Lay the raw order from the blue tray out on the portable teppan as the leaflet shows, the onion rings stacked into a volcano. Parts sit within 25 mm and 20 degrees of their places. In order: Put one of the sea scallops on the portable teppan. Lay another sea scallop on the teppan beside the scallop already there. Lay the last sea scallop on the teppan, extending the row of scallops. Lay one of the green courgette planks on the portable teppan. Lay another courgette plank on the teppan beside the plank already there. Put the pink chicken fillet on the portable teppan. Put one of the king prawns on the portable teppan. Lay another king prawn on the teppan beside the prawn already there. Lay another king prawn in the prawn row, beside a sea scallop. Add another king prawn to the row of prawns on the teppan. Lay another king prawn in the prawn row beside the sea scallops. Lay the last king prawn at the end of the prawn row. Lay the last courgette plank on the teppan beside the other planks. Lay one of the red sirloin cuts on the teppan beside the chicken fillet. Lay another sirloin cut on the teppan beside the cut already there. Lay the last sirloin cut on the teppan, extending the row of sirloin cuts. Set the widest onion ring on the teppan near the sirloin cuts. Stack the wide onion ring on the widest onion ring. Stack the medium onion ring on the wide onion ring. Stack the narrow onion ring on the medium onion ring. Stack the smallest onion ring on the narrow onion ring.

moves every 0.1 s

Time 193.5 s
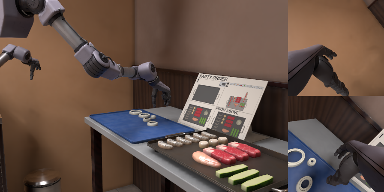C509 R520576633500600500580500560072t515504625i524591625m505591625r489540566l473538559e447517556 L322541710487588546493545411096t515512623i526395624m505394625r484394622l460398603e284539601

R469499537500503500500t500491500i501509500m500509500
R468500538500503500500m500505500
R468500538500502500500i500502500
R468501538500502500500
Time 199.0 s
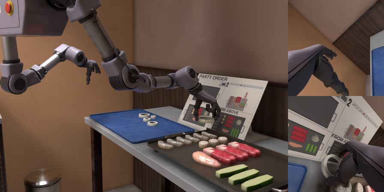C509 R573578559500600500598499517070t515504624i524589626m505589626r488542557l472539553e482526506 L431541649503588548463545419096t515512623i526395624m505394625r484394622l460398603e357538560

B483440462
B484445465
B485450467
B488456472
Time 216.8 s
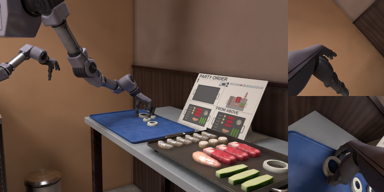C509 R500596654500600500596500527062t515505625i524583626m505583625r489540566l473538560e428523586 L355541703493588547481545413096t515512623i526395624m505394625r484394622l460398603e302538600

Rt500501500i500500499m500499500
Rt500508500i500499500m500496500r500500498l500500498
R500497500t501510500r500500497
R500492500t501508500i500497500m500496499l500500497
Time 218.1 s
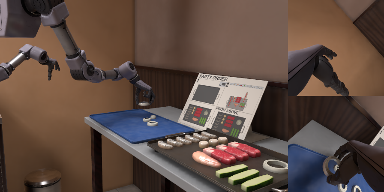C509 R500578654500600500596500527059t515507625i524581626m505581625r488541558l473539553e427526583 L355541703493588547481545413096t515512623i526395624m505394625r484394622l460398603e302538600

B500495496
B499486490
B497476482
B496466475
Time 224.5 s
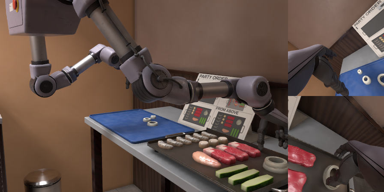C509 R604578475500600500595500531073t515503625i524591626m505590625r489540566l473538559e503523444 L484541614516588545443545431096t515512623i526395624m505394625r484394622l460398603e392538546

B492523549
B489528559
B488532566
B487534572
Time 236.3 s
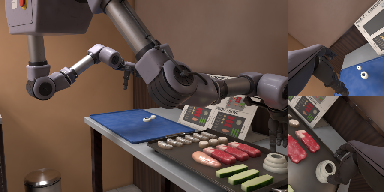C509 R605575464500600500570500571061t515509624i524584625m505584625r489540566l473537559e514520415 L483541605512588546449545427096t515512623i526395624m505394625r484394622l460398603e396538529

B502512514
R499500502 B504524528
B506536543
B507546555
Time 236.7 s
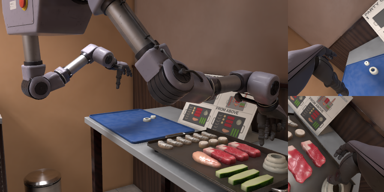C509 R600575485500600500565500576061t515509624i524584625m505584625r489540566l473537559e514520429 L469541616508588547455545423096t515512623i526395624m505394625r484394622l460398603e387538535

B508554565
B508558570
B508562574
B507560572
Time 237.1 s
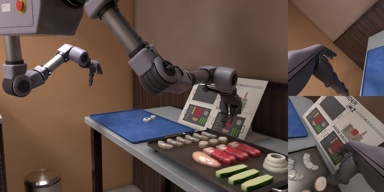C509 R581575542500600500548500588061t515509624i524584625m505584625r489540566l473537559e507520469 L426541643499588548471546416096t515512623i526395624m505394625r484394622l460398603e362538547

B507558569
B507551561
B506544553
B505532539
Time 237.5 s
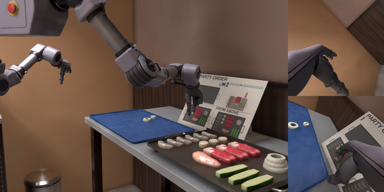C509 R552575589500600500531500595061t515509624i524584625m505584625r489540566l473537559e494520503 L381541659490588547488546412096t515512623i526395624m505394625r484394622l460398603e337538552

B503520525
B502508511
hold
hold
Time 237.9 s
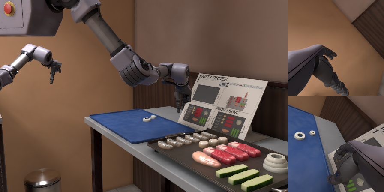C509 R545575598500600499526500597061t515509624i524584625m505584625r489540566l473537559e490520511 L370541661487588546492545411096t515512623i526395624m505394625r484394622l460398603e331538553

hold
hold
hold
hold
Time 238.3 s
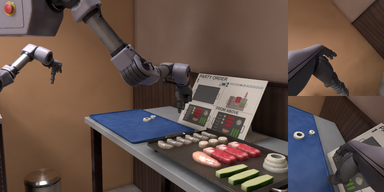C509 R545575598500600500526500596061t515509624i524584625m505584625r489540566l473537559e491520511 L371541661487588546492545411096t515512623i526395624m505394625r484394622l460398603e331538553

R490500507500503500500t500502500i500498500m500498500
R478500515500507500500t500501500i500499500m500499500
R467501524500510500500t501506500i500497500m500497500r500500498l500500499
R462500528500512500500t500501500i500499500m500499500r500499500l500500501
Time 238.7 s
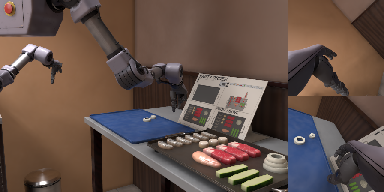C509 R537575604500600500535500594057t515511624i524583625m505583625r489540566l473537559e484525514 L371541661487588546492545411096t515512623i526395624m505394625r484394622l460398603e331539553

R458500531500513500500t500501500i500499500m500499500
R456501532500514500500t500505500i500496500m500497500r500500499l500500499
R455506532500515500500t500502500i500499500m500499500r500501500l500500499
R458513530500516500500t500499500l500501500
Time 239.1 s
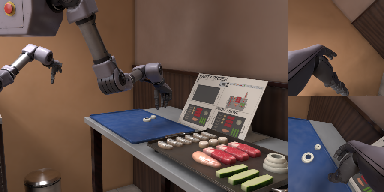C509 R519576617500600500553500585050t515515624i523580625m505580625r489540565l473537559e464533527 L371541661487588546492545411096t515512623i526395624m505394625r484394622l460398603e331539553

R465522525500515499500t500498500r500500501l500500501
R472529520500514499500
R484530512500510500500
R493527505500505500500
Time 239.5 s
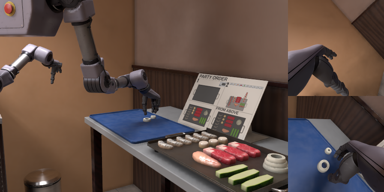C509 R507587626500600500569500572053t515513624i524581625m505581625r489540566l473538560e450533538 L370541661487588546492545411096t515512623i526395624m505394625r484394622l460398603e331539553

R499516501
R499506500
hold
hold
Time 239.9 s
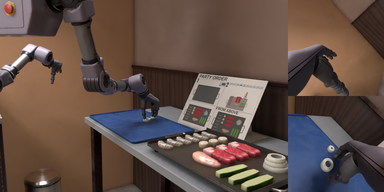C509 R506591626500600500570500572053t515513624i524581625m505581625r489540566l473538560e450533539 L371541661487588546492545411096t515512623i526395624m505394625r484394622l460398603e331538553

hold
hold
R502500499
hold
hold
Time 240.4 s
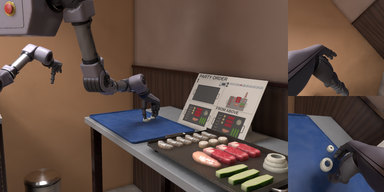C509 R507591626500600500570500572053t515513624i524581625m505581625r489540566l473538560e450533539 L371541661487588546492545411096t515512623i526395624m505394625r484394622l460398603e331538553

R500500500
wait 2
R493503506500501500500
R488506512t500502500i500498500m500498500
R490508510t500505500i500495500m500495500
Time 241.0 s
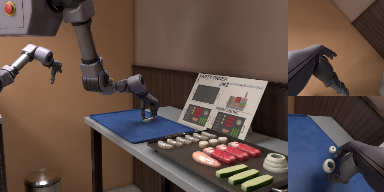C509 R504593629500600500570500571053t515513624i524580625m505581625r489540566l473538560e449532541 L371541661487588546492545411096t515512623i526395624m505394625r484394622l460398603e331539553

R497509503m500495500
R500508499t500505500i500495500m500495500
R500505500t500504500i500495500m500495500
R500502501t500504500i500495500m500495500
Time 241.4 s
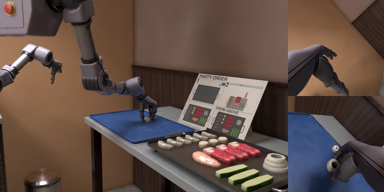C509 R503596629500600500570500571040t515519625i523574625m505574625r489540566l473538560e448532542 L371541661487588546492545411096t515512623i526395624m505394625r484394622l460398603e331538553

R500501500t500504500i500495500m500495500
Rt500499500i500501500m500495500
Rt500504499i500499499m500499499
Rt501509498i500497499m500498499r500500498l500500498
R500500500t501508499m500499499r500500497
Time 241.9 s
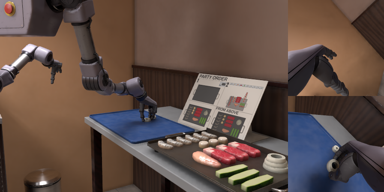C509 R503596629500600500570500571037t515520624i523572625m505571625r489540566l473538559e448532542 L371541661487588546492545411096t515512623i526395624m505394625r484394622l460398603e331538553

R500497500t500505499r500500497l500500497
R500492500r500500497
R500482500r500500497l500500498
R500472501l500501498
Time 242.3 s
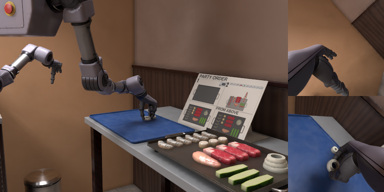C509 R503592629500600500570500571037t515520624i523572625m505571625r489540561l473538556e448532541 L371541661487588546492545411096t515512623i526395624m505394625r484394622l460398603e331539553

R500469501r500501498
R500471500t501505500l500501498
R500472499r500501499
R500474500t501506499m500497499
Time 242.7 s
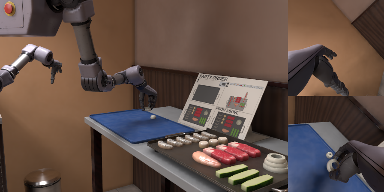C509 R503579629500600500570500571037t515520624i523572625m505571625r488541559l473539554e447533541 L371541661487588546492545411096t515512623i526395624m505394625r484394622l460398603e331538553

R500484500i500496500
R500494500t500507499r500500499
hold
Rl500501499
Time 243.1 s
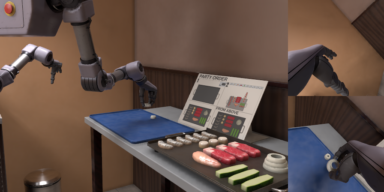C509 R503575629500600500570500571036t515521624i523572626m505571625r488541559l473539554e447532541 L371541661487588546492545411096t515512623i526395624m505394625r484394622l460398603e331538553

Rt501507499r500501499
hold
Rm500496499 B500497497
B500490488
B500480475
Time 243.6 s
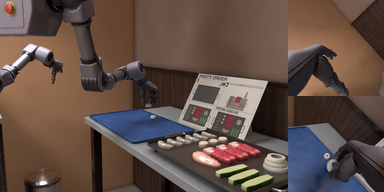C509 R506575628500600500571500570036t515521624i523572626m505571625r488542558l472540553e449532540 L373541661488588546490545411096t515512623i526395624m505394625r484394622l460398603e333538553

B501468461
B501459450
B500451440
B499445433
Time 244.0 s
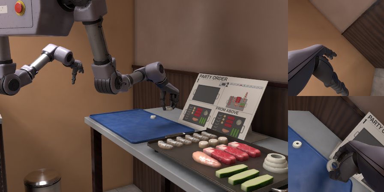C509 R536575603500600500581500559036t515521624i523572626m505571625r488542558l472540553e467532524 L409541655495588548478545414096t515512623i526395624m505394625r484394622l460398603e354538554

B498441428
B498438424
B498438423
B499439425
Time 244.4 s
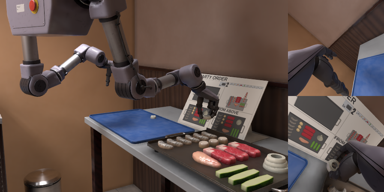C509 R574575556500600500592500540036t515521624i523572626m505571625r488542558l472540553e489532494 L462541635505588548460545421096t515512623i526395624m505394625r484394622l460398603e386539548

B499442429
B499449437
B499455444
B500464455
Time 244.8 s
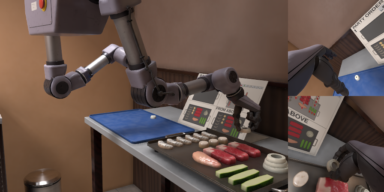C509 R598575508500600500598500522036t515521624i523572626m505571625r488542558l472540553e503532465 L504541607514588546445545430096t515512623i526395624m505394625r484394622l460398603e412539538

B500474468
B500484481
hold
hold
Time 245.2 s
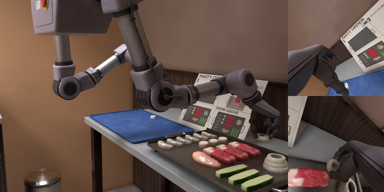C509 R604575491500600500599500515036t515521624i523572626m505571625r488542558l472540553e506532454 L517541596517588545440545434096t515512623i526395624m505394625r484394622l460398603e420539533

hold
R500500500499500500500
hold
hold
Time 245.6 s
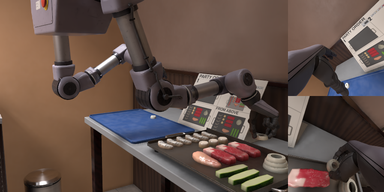C509 R604575492500600499599500515036t515521624i523572626m505571625r488542558l472540553e506532455 L516541597517588545440545434096t515512623i526395624m505394625r484394622l460398603e420538533

hold
R500493497500496500500
R500486492501492500500
R501485485501488500500
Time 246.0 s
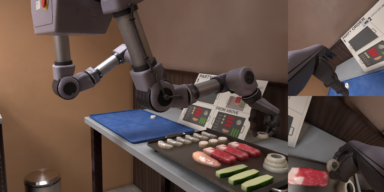C509 R604572491500600500598500521036t515521624i523572626m505571625r488542558l472540553e506533453 L516541597517588545440545434096t515512623i526395624m505394625r484394622l460398603e420538533

R501488478500484500500
R502492472500482500500i500496499m500498500
R502496469500482500500
R501499466500482500500
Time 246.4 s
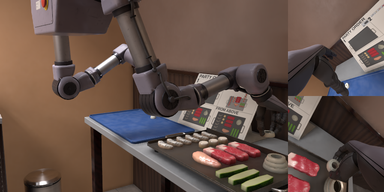C509 R604569480500600500590500544036t515521624i523572625m505571625r488542558l472540553e509533437 L516541597517588544440545434096t515512623i526395624m505394625r484394622l460398603e420538534

R501502467500482501500
R501505470501483501500
R502508476501485500500
R501514482500488500500
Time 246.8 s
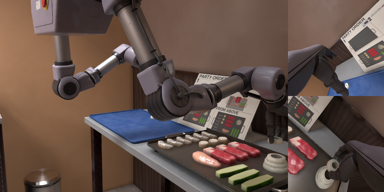C509 R605571467500600500576500565036t515521624i523572625m505571625r488542558l472540553e513530418 L516541597517588544440545434096t515512623i526395624m505394625r484394622l460398603e420538533

R501518488500491500500
R500519494
R500517498
R499513501
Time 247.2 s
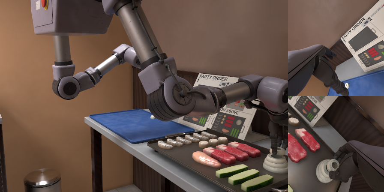C509 R605578464500600500570500571036t515521624i523572625m505571625r488542558l472540553e514529416 L516541597517588545440545434096t515512623i526395624m505394625r484394622l460398603e420538533

R500508501500500500500t500505499i500497499
R500504500t500502500i500499500m500499500
R500502500t500499500i500501500m500501500
hold
